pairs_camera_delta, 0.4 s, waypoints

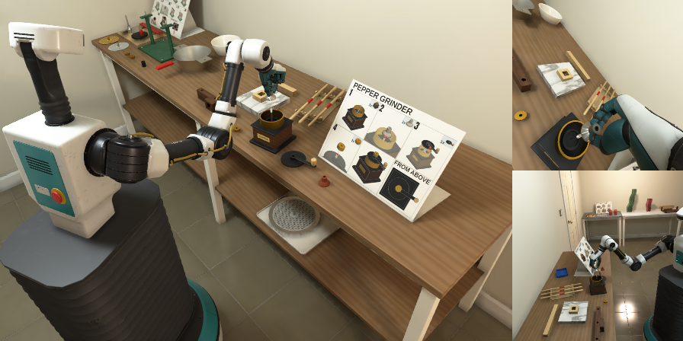R 51 -287 1389, 8 75 66, 46 -61 64, 10, tips 14 34 124, 24 59 125, 7 60 125, -10 43 56, -22 42 51. Base. Camera 909, -7 -76 -65

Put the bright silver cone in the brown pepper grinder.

position x=+4 y=+36 z=+31 rotation rx=+0.8 ry=-0.9 rz=+1.0 grip=-10 thumb thumb_x=+1 thumb_y=+9 thumb_z=-3 index index_x=-1 index_y=-7 index_z=-2 middle middle_x=+0 middle_y=-2 middle_z=-1 ring ring_x=+0 ring_y=+0 ring_z=+0 little little_x=+1 little_y=+0 little_z=+0 | base forward=+0 left=+0 turn_left=+0.0
